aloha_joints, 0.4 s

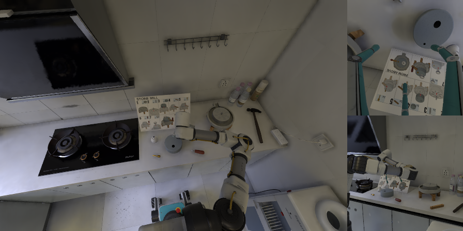R joints 73 43 -65 128 61 -109 4, 581 -163 168, 37 -11 -92, 35 94 3, 165, tips 0 -89 200, 77 45 200, -77 44 200. Torso joints 312. Base. Camera 105 -21 1026, 56 -10 -82, -18 -98 0
[1.278, 0.742, -1.126, 2.236, 1.057, -1.911, 0.078, 0.95, 0.000, -0.089, 0.200, 0.077, 0.045, 0.200, -0.077, 0.044, 0.200, 0.312, 0.000, 0.000, 0.000]

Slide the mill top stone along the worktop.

[1.415, 0.683, -1.300, 2.188, 1.262, -1.862, 0.528, 0.94, 0.000, -0.089, 0.200, 0.077, 0.045, 0.200, -0.077, 0.044, 0.200, 0.311, 0.000, 0.000, 0.000]
